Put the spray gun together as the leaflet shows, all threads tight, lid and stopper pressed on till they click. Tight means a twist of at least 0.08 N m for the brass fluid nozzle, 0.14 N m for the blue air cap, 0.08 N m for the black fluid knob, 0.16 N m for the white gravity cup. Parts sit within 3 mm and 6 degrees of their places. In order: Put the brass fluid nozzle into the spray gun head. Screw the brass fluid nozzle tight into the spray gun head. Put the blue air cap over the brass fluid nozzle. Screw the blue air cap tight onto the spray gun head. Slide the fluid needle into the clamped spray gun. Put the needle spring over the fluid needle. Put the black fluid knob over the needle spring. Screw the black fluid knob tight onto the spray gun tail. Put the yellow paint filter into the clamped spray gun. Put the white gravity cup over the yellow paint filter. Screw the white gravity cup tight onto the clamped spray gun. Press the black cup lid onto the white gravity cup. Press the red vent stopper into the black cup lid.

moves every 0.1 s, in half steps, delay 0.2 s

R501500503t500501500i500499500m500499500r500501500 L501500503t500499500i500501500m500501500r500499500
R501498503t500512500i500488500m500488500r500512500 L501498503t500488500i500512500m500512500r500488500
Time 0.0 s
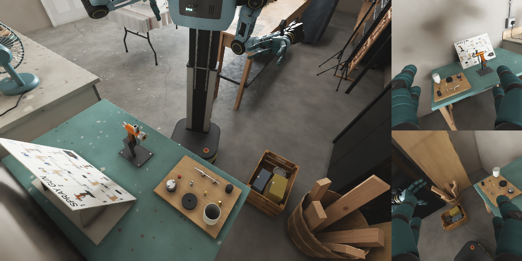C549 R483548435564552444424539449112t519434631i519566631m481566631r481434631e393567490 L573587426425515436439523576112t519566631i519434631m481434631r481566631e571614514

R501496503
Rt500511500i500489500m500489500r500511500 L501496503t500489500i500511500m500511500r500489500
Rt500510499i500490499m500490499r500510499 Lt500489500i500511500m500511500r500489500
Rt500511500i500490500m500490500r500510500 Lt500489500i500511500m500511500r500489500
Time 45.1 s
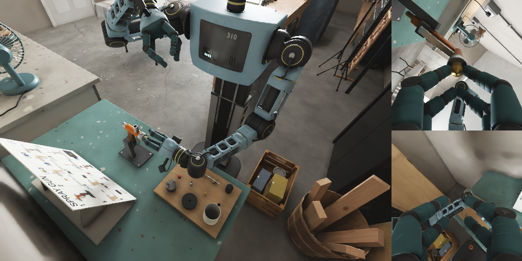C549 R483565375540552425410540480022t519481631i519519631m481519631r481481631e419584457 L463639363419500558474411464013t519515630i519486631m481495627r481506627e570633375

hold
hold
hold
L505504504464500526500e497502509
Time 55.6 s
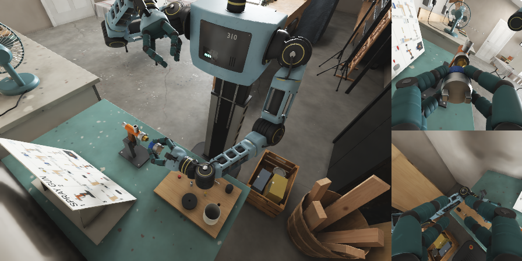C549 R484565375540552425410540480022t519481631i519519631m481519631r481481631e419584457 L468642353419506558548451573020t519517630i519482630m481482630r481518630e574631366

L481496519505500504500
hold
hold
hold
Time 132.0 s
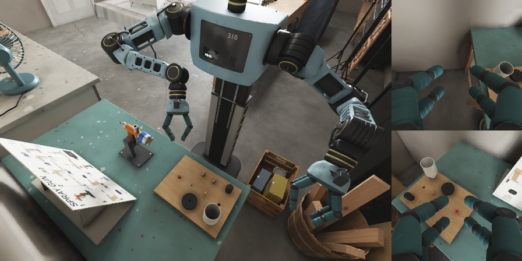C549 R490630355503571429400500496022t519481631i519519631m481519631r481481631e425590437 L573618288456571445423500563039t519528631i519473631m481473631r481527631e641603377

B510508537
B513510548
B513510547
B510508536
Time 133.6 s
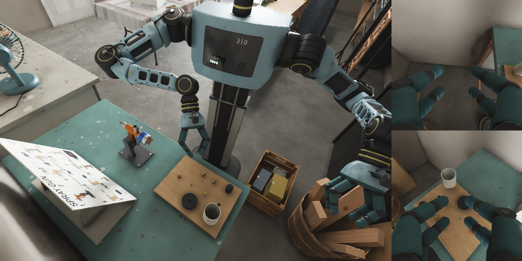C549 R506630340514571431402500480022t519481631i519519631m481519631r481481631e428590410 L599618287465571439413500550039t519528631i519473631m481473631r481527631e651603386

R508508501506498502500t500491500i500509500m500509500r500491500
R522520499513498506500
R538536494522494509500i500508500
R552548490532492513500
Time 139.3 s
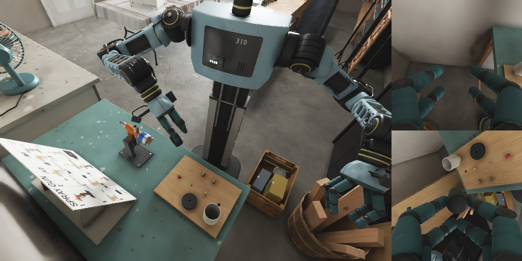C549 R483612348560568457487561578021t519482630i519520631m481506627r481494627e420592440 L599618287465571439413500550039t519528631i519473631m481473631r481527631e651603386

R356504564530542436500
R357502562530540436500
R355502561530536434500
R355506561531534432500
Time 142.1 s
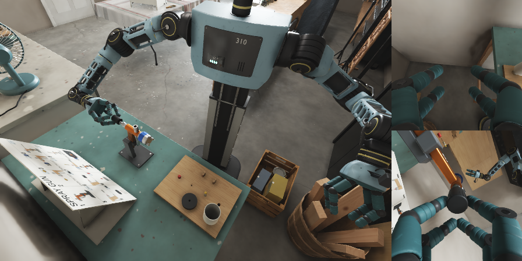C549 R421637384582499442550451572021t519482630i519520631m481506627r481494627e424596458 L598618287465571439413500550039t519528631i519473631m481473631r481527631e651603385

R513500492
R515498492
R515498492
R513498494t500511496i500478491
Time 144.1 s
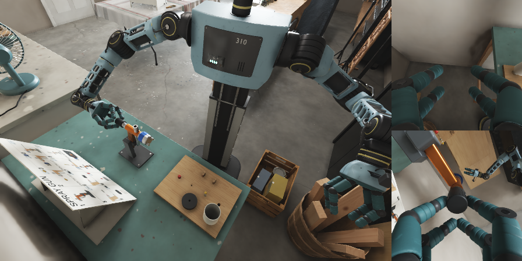C549 R426637380582497443548451573021t519482630i519519631m481506627r481494627e424596458 L598618287465571439413500550039t519528631i519473631m481473631r481527631e651603385

hold
hold
hold
R499504496534500473500
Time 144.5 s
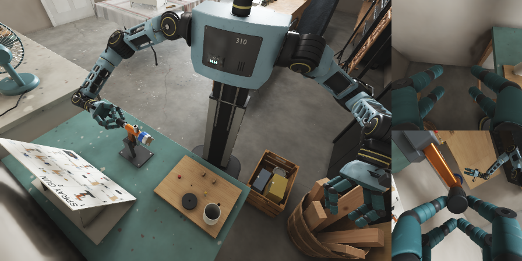C549 R426637379582497443548451573021t519482630i519519631m481506627r481494627e424596458 L598618287465571439413500550039t519528631i519473631m481473631r481527631e651603385

R496510492570500449500
R495514490595500430500
R497516491602500427500
R499520496605500425500
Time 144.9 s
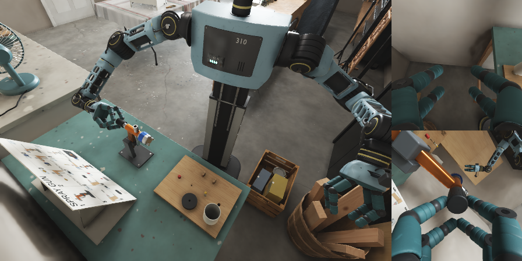C549 R426638378582496442533421552021t519482630i519519631m481506627r481494627e424597456 L598618287465571439413500550039t519528631i519473631m481473631r481527631e651603385

R501520498605500425500
R504520501605500425500
R507518504605500425500
R508518507605500425500
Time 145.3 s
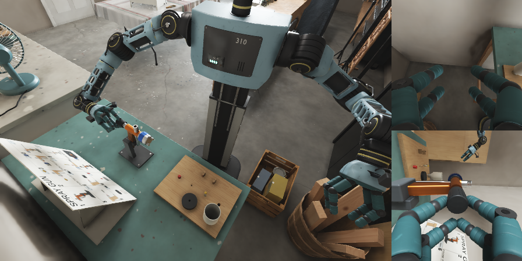C549 R425642378580497440484403484021t519482630i519519631m481506627r481494627e423597455 L598618287465571439413500550039t519528631i519473631m481473631r481527631e651603385

R511516510605500425500
R513512513604500427500
R514508515604500427500
R514506515605500425500
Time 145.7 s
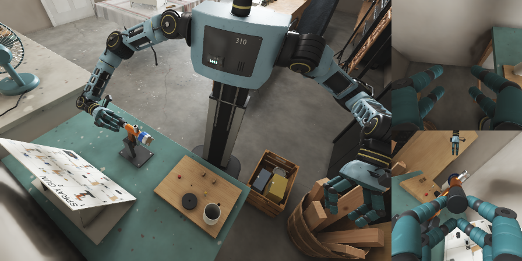C549 R427645380579500438448446433021t519482630i519519631m481506627r481494627e423595456 L598618287465571439413500550039t519528631i519473631m481473631r481527631e651603385

R515502518605500425500
R515498518603500425500
R514494515597500429500
R511494512569500451500
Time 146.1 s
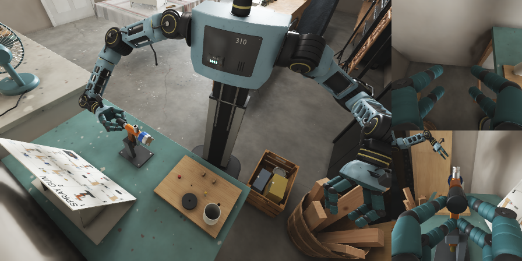C549 R429645382579503439440521423021t519481630i519519631m481506627r481494627e422592457 L598618287465571439413500550039t519528631i519473631m481473631r481527631e651603385

R506496506535498476500
hold
R504498501
R504498501500500500500
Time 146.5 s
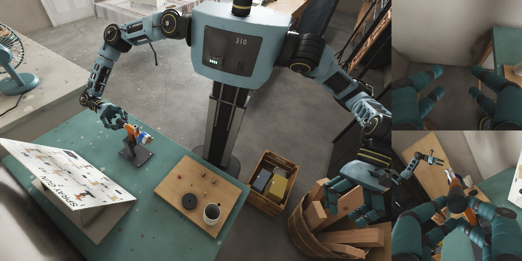C549 R429645383580503440446547430021t519481630i519519631m481506627r481494627e421590458 L598618287465571439413500550039t519528631i519473631m481473631r481527631e651603385

hold
Rt500509498i500483493m500496498r500504498
Rt500503499i500494498m500498499r500501499
Rt500499500i500501500m500501500r500499500
Rt500497500i500503500m500503500r500497500
Rt500495500i500505500m500505500r500495500
Rt500492500i500507500m500514502r500487502
Rt500496500i500505500m500515503r500486503
Ri500502500m500513503r500487503
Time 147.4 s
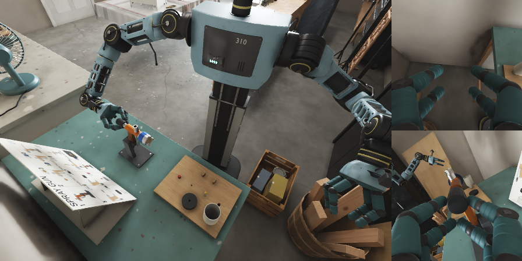C549 R430645383580503440446547430030t519477631i519523631m481510627r481490627e421590458 L598618287465571439413500550039t519528631i519473631m481473631r481527631e651603385

R500500500494500504500m500508502
R496502494461500527500r500495502
R493504489426500551500m500503501r500497501
R490502486401500570500
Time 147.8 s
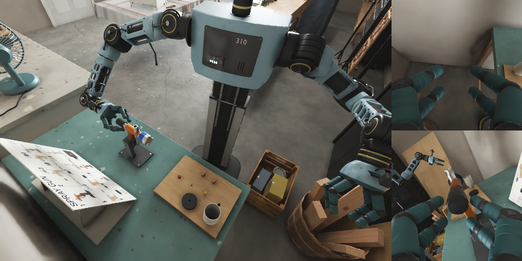C549 R430645383580503440445545429036t519474631i519527631m481524630r481476630e421590458 L598618287465571439413500550039t519528631i519473631m481473631r481527631e651603385

R488500485392500576500
R488496485390500577500
R488490485389498579500
R490486486389498579500
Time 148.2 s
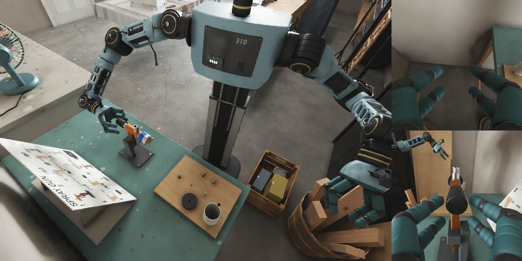C549 R428645381580501439441476423036t519474631i519527631m481526631r481474631e423594456 L598618287465571439413500550039t519528631i519473631m481473631r481527631e651603385

R493484489389500579500
R494482494389500579500e501502496
R497478497389500579500
R498476499389500579500
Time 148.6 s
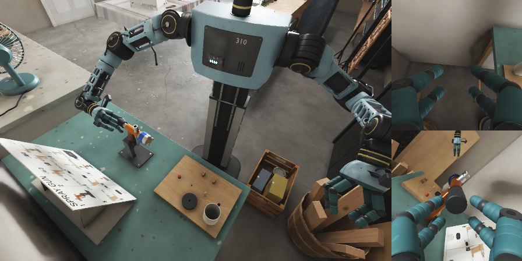C549 R426643378580499440470412462036t519474631i519527631m481526631r481474631e423597455 L598618287465571439413500550039t519528631i519473631m481473631r481527631e651603385

R501478503389500579500
R504478508391500582500
R507480511391500582500
R510482514391500580500
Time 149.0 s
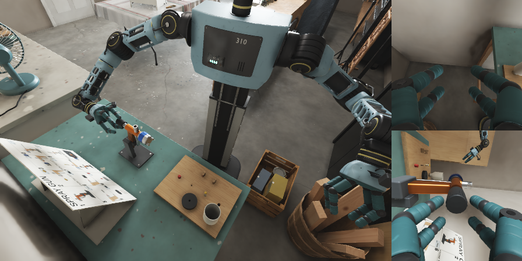C549 R425639378581498442517405527036t519474631i519527631m481526631r481474631e423596456 L598618287465571439413500550039t519528631i519473631m481473631r481527631e651603386

R509486516389500579500
R511490518389500579500
R513494519389502579500
R515498520389502579500
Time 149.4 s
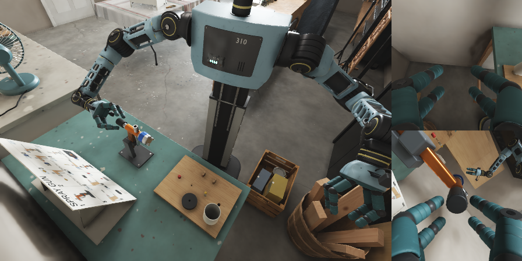C549 R427636380582500442553459575036t519474631i519527631m481526631r481474631e424594460 L598618287465571439413500550039t519528631i519473631m481473631r481527631e651602385

R515502520389500579500
R513506519389500579500
R511512516389500579500e508508513
R510514514389500579500e509514509
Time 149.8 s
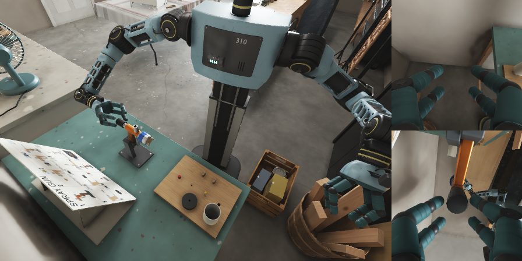C549 R429636383581501442553540575036t519474631i519527631m481526631r481474631e425594464 L598618287465571439413500550039t519528631i519473631m481473631r481527631e651602385

R509518511389500579500e512522508
R506520508389500579500e517532506
R503522505387500578500e521538501
R502520501387500578500
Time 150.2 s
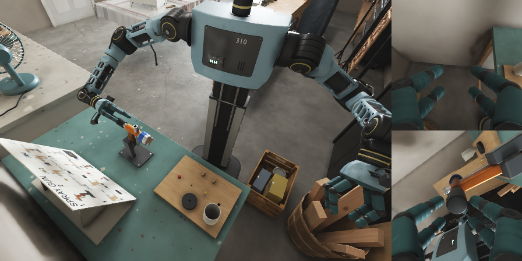C549 R430639385581501442519594527036t519474631i519527631m481526631r481474631e427597466 L598618287465571439413500550039t519528631i519473631m481473631r481527631e651603385

R499518497395500575500
R499512497428500552500
R500506500463500528500
hold
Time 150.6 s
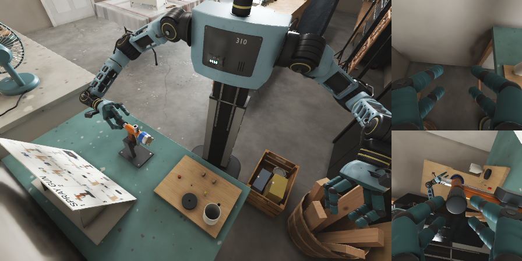C549 R430643385581500442474589464036t519474631i519527631m481526631r481474631e430604465 L598618287465571439413500550039t519528631i519473631m481473631r481527631e651602385

R501500503497500501500
hold
hold
Rt500505500i500494500m500494500r500506500
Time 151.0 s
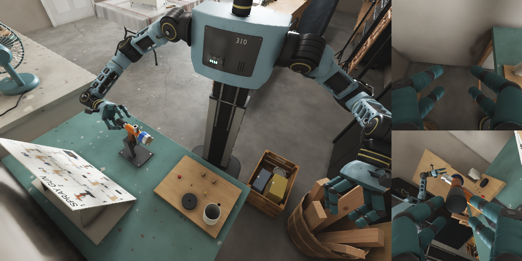C549 R430643385581500442468583455036t519474631i519527631m481526631r481474631e431604465 L598618287465571439413500550039t519528631i519473631m481473631r481527631e651602385

Rt500511500i500488500m500488500r500512500
Rt500509500i500491500m500491500r500508500
Rt500503499i500494498m500494498r500506498
Rt500506497i500489495m500491496r500509496
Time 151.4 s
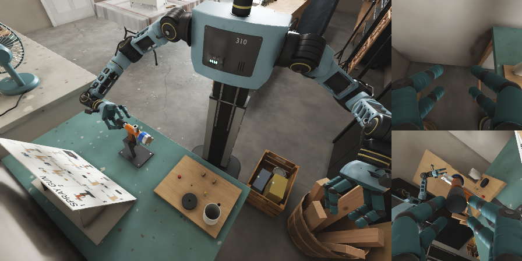C549 R430643385581500442468583455024t519480631i519520631m481519631r481481631e431604465 L598618287465571439413500550039t519528631i519473631m481473631r481527631e651602385

Rt500511495i500481492m500485493r500515493
R502498501506500496500i500482493
R503492505536500474500t500513496i500481493m500490496r500510496
R502486507572500448500
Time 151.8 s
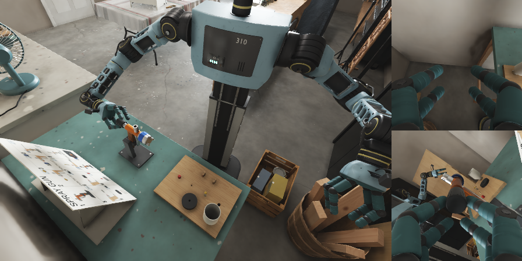C549 R430643385581500442468584455022t519481630i519519630m481508627r481492627e431604465 L598618287465571439413500550039t519528631i519473631m481473631r481527631e651603385

R503480505599500430500
R501478503608500422500
R498478499611500421500
R495478496611500421500
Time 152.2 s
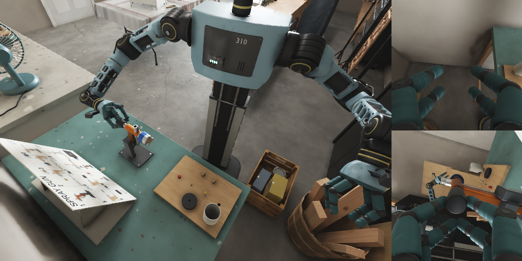C549 R430641385581500442497600496021t518481630i519519631m481506626r481494626e428599466 L598618287465571439413500550039t519528631i519473631m481473631r481527631e651602385

R494480492611500421500
R493482489611500421500
R490486486611500421500
R488490485611498421500
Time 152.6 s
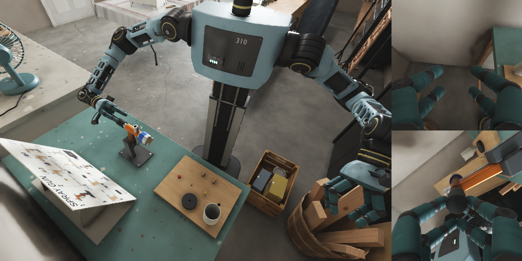C549 R430637384581500442541571557021t518482630i519519631m481506626r481494626e425594465 L598618287465571439413500550039t519528631i519473631m481473631r481527631e651603385

R488494485611498421500
R489500484611500421500
R489504484610500423500
R490508486610500423500
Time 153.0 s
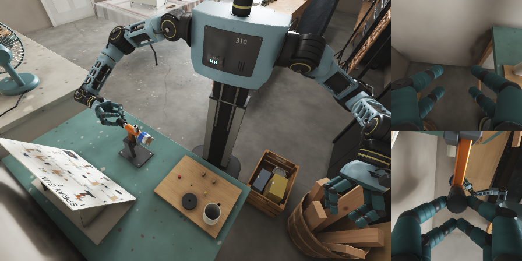C549 R428636381582500442558497582021t518482630i519519631m481506626r481494626e424594461 L598618287465571439413500550039t519528631i519473631m481473631r481527631e651603385

R491512489611500421500
R493514489611500421500
R494516492611500421500
R497518497611500421500
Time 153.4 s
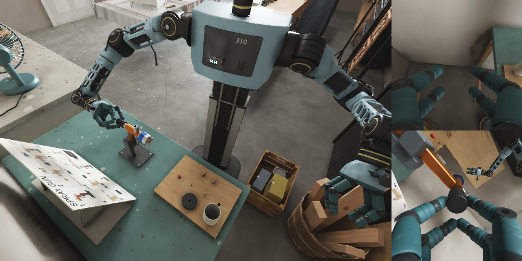C549 R426638379581499442538424554021t518482630i519519631m481506626r481494626e423596458 L598618287465571439413500550039t519528631i519473631m481473631r481527631e651603385

R500520500611500421500
R503520503611498421500
R504520506611498421500
R508518509611498421500
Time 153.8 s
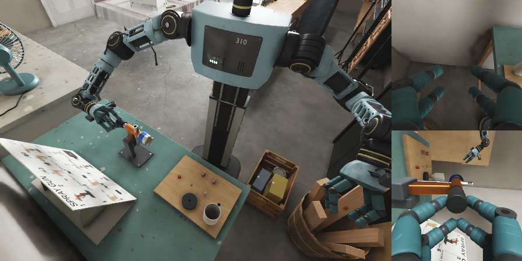C549 R425642378581499442487402483021t519481630i519519631m481506626r481494626e423597455 L598618287465571439413500550039t519528631i519473631m481473631r481527631e651603385

R508514513613500422500
R509512516612500424500
R511508516610500423500
R513504519611500421500
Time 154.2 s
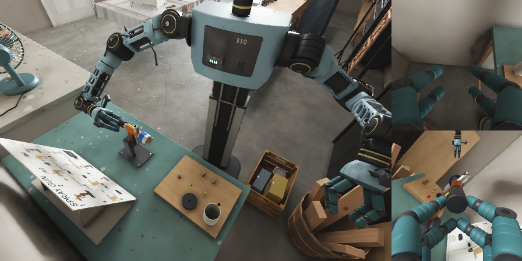C549 R426644379581500442453441434021t518481630i519519631m481506626r481494626e423596454 L598618287465571439413500550039t519528631i519473631m481473631r481527631e651603385

R513500519611500421500
R513496519605500425500
R508494513573500446500
hold
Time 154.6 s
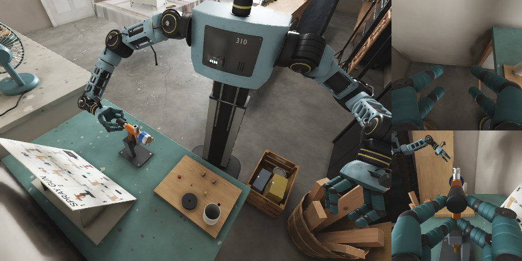C549 R429645382581500441442519421021t518481630i519519631m481506626r481494626e422593456 L598618287465571439413500550039t519528631i519473631m481473631r481527631e651602385

R501498503511498491500
hold
hold
R501500503500500500500t500509497i500485494m500496498r500504498
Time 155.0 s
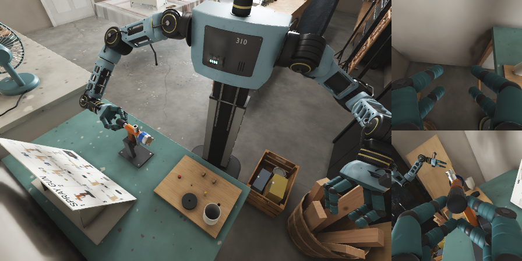C549 R429645383581500442449547428021t518481630i519519631m481506626r481494626e422592456 L599618287465571439413500550039t519528631i519473631m481473631r481527631e651603385

Rt500503499i500495498m500499499r500501499
Rt500499500i500501500m500501500r500499500
Rt500497500i500503500m500503500r500497500
Rt500495500i500505500m500505501r500495501
Rt500493500i500507500m500513503r500487503
R502498501t500495500i500504500m500514503r500486503
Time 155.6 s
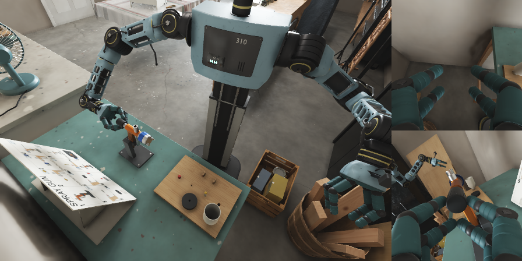C549 R429645383581500442449547428030t518477631i519523631m481510627r481490627e422592457 L598618287465571439413500550039t519528631i519473631m481473631r481527631e651603385

Rt500498500m500513503r500487503
R500498500494500504500
R497502497461500527500m500505501r500495501
R493504489426500551500m500503501r500497501
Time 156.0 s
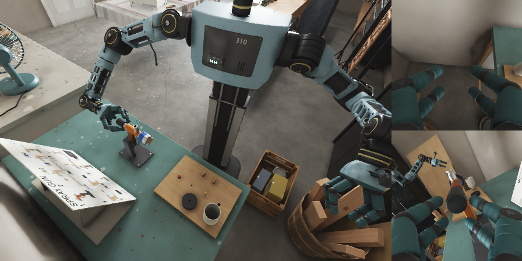C549 R429645383581500442448547428036t518473631i519526631m481523630r481477630e422592457 L598618287465571439413500550039t519528631i519473631m481473631r481527631e651603385

R490502486401500570500
R489498484392502576500
R489494484389502579500e503510491
R490490486389502579500e499506489
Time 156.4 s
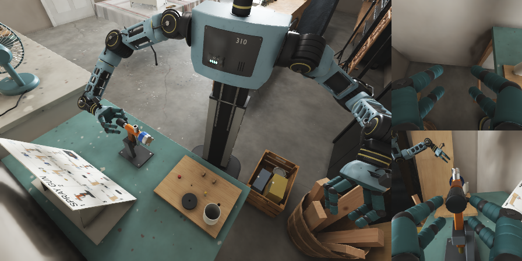C549 R428645381581500442442486419036t518473631i519526631m481526631r481474631e423595455 L598618287465571439413500550039t519528631i519473631m481473631r481527631e651603385

R492486487389500579500
R493482489389500579500
R496480494389500579500
R497478497389500579500
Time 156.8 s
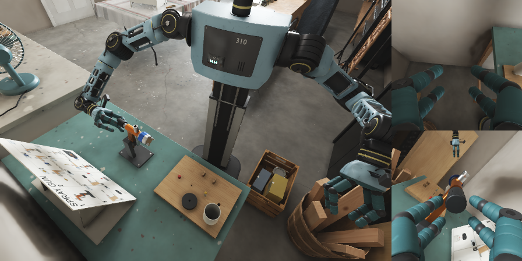C549 R426643378581500442472412461036t518473631i519526631m481526631r481474631e423596453 L598618287465571439413500550039t519528631i519473631m481473631r481527631e651603385

R499478502389502579500
R503478503389502579500
R506478508389500579500
R507480511389500579500
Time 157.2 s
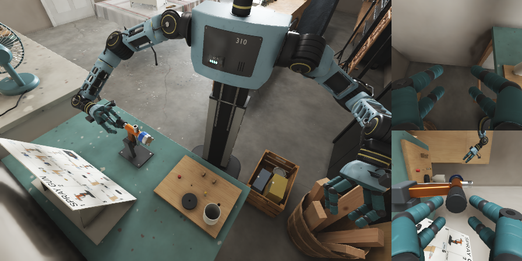C549 R425639378581500442519405526036t518473631i519526631m481526631r481474631e423595456 L598618287465571439413500550039t519528631i519473631m481473631r481527631e651603385

R508482513389500579500
R511486516389500579500
R513490517389500579500
R515494520389500579500
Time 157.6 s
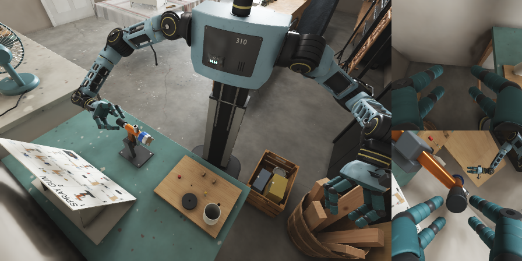C549 R427637380581500442551450571036t518473631i519526631m481526631r481474631e423594460 L598618287465571439413500550039t519528631i519473631m481473631r481527631e651603385

R513498519389500579500
R515502520389500579500
R513508517389500579500
R511512516389500579500
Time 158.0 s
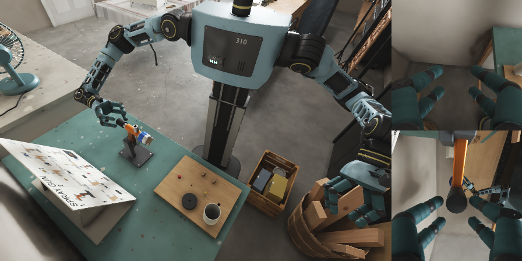C549 R429636383581501442555530578036t518473631i519526631m481526631r481474631e424593464 L598618287465571439413500550039t519528631i519473631m481473631r481527631e651603385

R510516514389498579500
R509516511389498579500e513524506
R506520508387500578500e516528503
R503520505387500578500
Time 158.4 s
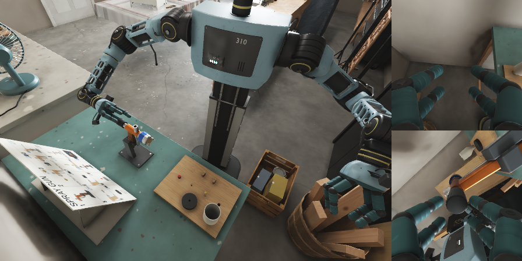C549 R430639385581501442524591535036t518473631i519526631m481526631r481474631e426596466 L598618287465571439413500550039t519528631i519473631m481473631r481527631e651603385

R502520501390500577500
R499518497396500573500
R499514497428500552500
R500508500461500527500
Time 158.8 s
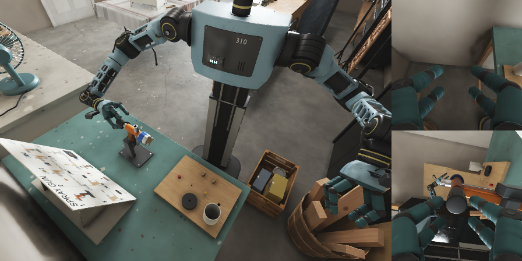C549 R430642385581500442478593470036t518473631i519526631m481526631r481474631e429602465 L598618287465571439413500550039t519528631i519473631m481473631r481527631e651602385

R502502501
hold
hold
Rt500505500i500494500m500494500r500506500
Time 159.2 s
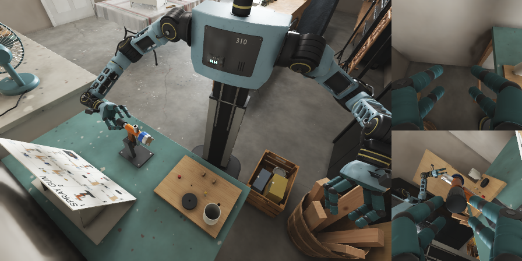C549 R430643385581500442468583455036t518473631i519526631m481526631r481474631e431604465 L598618287465571439413500550039t519528631i519473631m481473631r481527631e651602385

Rt500511500i500488500m500488500r500512500
Rt500511500m500489500r500511500
Rt500502500i500496499m500496499r500503499
Rt500505498i500490496m500493497r500507497
Rt500510496i500483493m500487494r500513494
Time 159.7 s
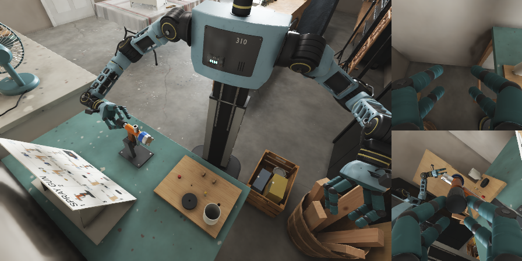C549 R430643385581500442468583455023t518480631i519520632m481516631r481484631e431604465 L598618287465571439413500550039t519528631i519473631m481473631r481527631e651602385

R501498503506500496500t500512495i500481492m500485493r500515493
R503492505538500475500t500514495i500479492m500487495r500513495
R504484508574500449500
R503480505599500430500
